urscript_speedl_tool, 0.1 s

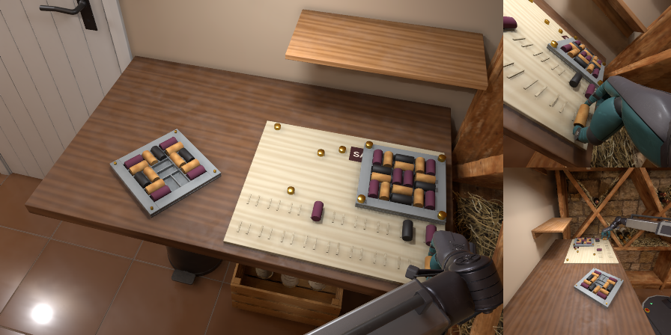R 367 835 462, 3 99 12, 27 -13 96, 25, tips 15 14 122, 15 72 123, 6 36 86, -9 31 78, -18 32 70. Base. Camera 1725, 0 75 66, 100 0 0

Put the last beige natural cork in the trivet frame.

speedl(in_tool([-0.006, 0.004, -0.017, 0.00, 0.00, 0.00]), a=5)
rq_move(235)
set_thumb([0.010, 0.045, -0.002])
set_index([0.000, 0.000, 0.000])
set_middle([0.000, 0.000, 0.000])
set_ring([0.000, 0.000, 0.000])
set_little([0.011, 0.000, -0.001])
set_base([0.000, 0.000, 0.00])
